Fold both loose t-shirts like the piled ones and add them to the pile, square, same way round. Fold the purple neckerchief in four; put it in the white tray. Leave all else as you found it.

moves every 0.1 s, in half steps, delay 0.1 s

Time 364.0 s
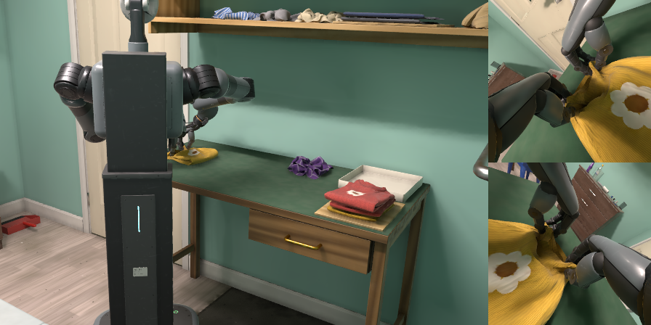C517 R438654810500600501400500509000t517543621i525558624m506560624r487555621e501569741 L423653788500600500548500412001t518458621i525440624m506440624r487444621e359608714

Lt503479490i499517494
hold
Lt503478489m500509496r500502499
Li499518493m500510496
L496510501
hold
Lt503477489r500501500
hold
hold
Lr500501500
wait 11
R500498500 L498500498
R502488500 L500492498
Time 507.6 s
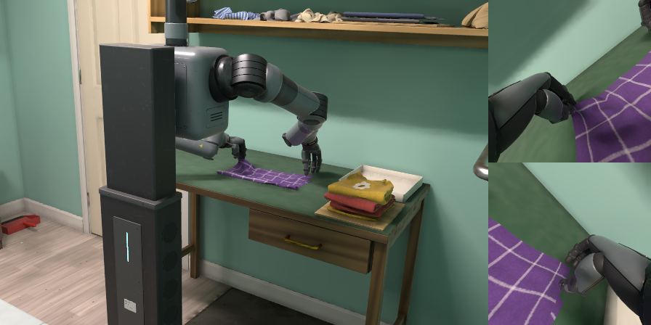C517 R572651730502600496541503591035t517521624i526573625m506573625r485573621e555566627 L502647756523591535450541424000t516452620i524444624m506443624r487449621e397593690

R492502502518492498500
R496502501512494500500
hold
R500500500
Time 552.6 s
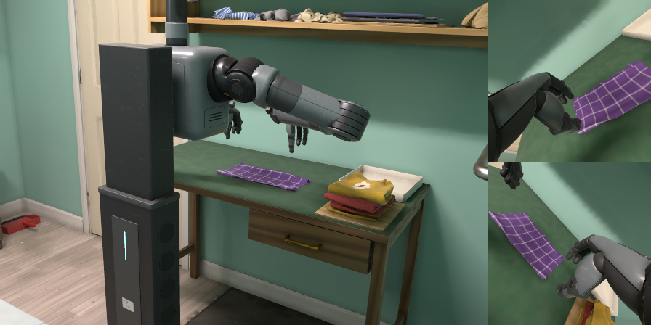C517 R549609672503600508529491595059t517509624i527584625m506585625r484584621e568562559 L494609717507599511447513416044t517483623i526423625m506423625r485422621e386579699

B500500451
B500500445
B500500439
B500500434
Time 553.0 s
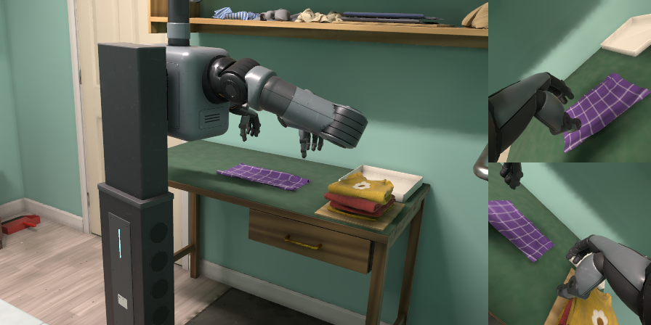C517 R559609655504600508543491590059t517509624i527584625m506585625r484584621e561561542 L512609708509599510435513425044t517483623i526423625m506423625r485422621e402580707

R502500498 L502498498 B500500429
B500500425
B500500421
L500500500 B500500418
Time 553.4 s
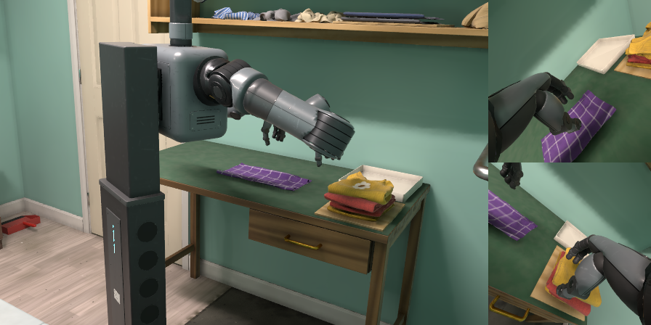C517 R569610630505600507561491579059t517509624i527584625m506585625r484584621e547561519 L534609691511599508421513441044t517483623i526423625m506423625r485422621e426580713

B500500416
B500500414
L500500498 B500500414
B500500414
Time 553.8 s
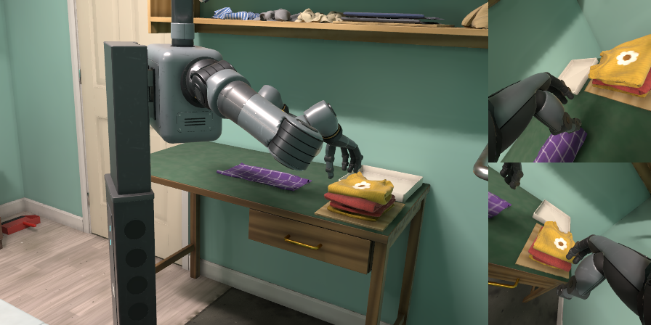C517 R574610598507600505579491561059t517509624i527584625m506585625r484584621e526561496 L555609666512599505408513462044t517483623i526423625m506423625r485422621e455580714

B500500415
B500500417
B500500420
B500500423
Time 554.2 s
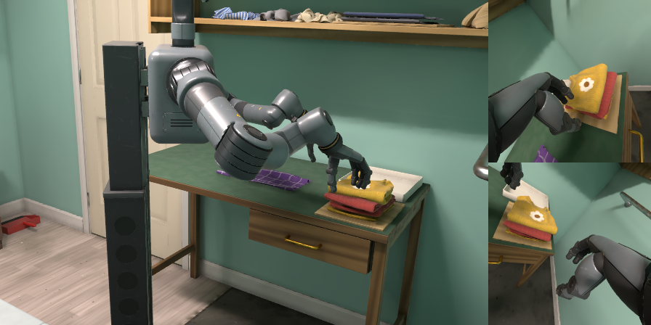C517 R570610566508600504591491540059t517509624i527584625m506585625r484584621e498561479 L569609636513599502402513486044t517483623i526423625m506423625r485422621e484580708

B500500426
B500500430
B500500436
L500500502 B500500443
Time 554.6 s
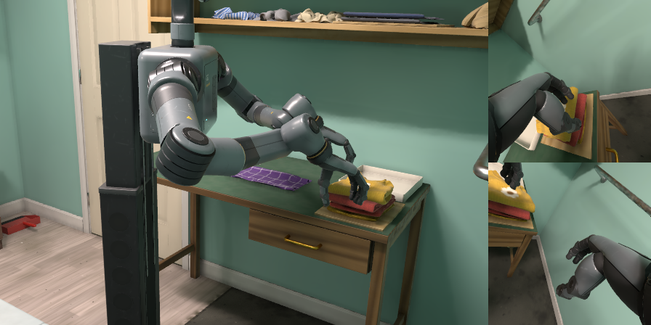C517 R561610539508600502598491519059t517509624i527584625m506585625r484584621e471561470 L574609608513599499401513507044t517483623i526423625m506423625r485422621e508580696

B500500449
B500500455
R500498502 L498500502 B500500461
B500500469
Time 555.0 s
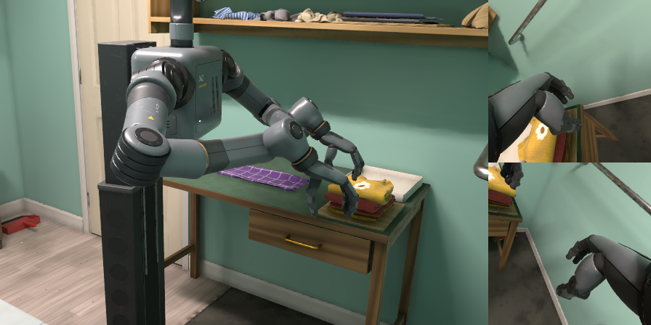C517 R551610523509600500600491504059t517509624i527584625m506585625r484584621e451561468 L575609589513599497403513522044t517483623i526423625m506423625r485422621e523580685

R500500502 B500500477
L500500502 B500500485
R501500504 L501500504 B500500492
B503500498
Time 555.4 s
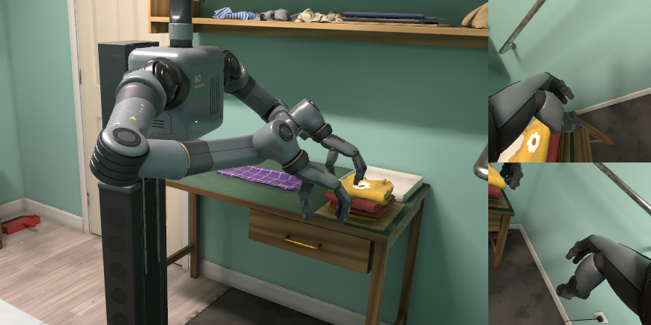C517 R546609516509600500600491498059t517509624i527584625m506585625r484584621e441561468 L574609581513599496405513528044t517483623i526423625m506423625r485422621e530580679

B512500500
B524500501
B537500500
B547500500
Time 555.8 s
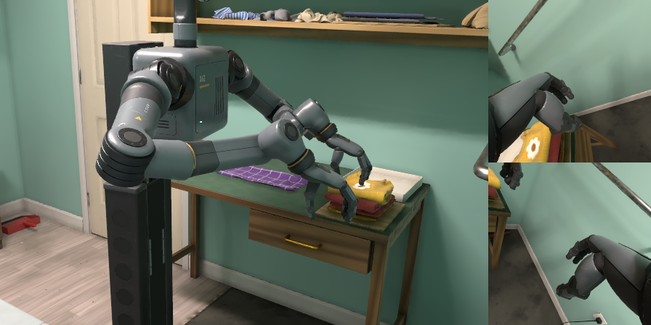C517 R552609515509600500600491498059t517509624i527584625m506585625r484584621e446562466 L579609579513599496405514528044t517483623i526423625m506423625r485422621e534580677

B555500500
B561500500
B564500500
B565500500
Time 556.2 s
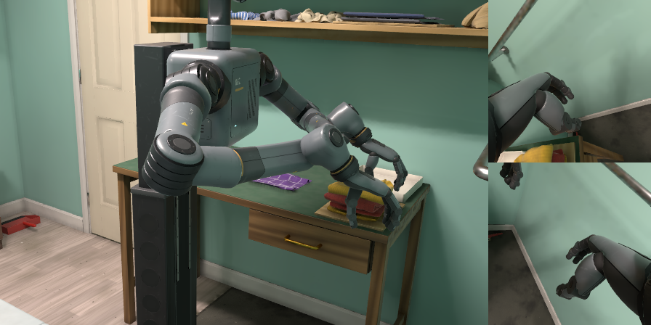C517 R575609506509600500600491498059t517509624i527584625m506585625r484584621e467562458 L603609570513599496405513528044t517483623i526423625m506423625r485422621e556580669

L502500500 B564500500
B561500500
B555500500
B547500500
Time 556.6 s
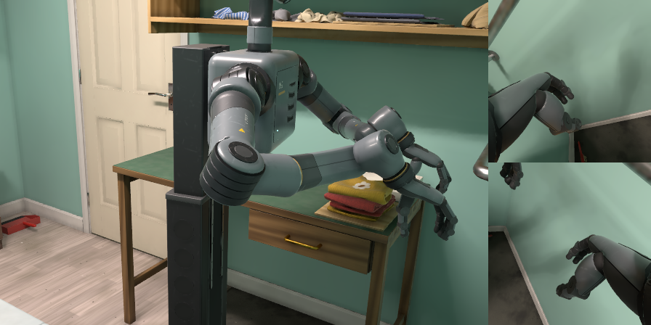C517 R601610496508600500600492498059t517509624i527584625m506585625r484584621e493562448 L629609561512599496405513528044t517483623i526423625m506423625r485422621e581580659

B537500500
B525500500
B512500500
B503500505
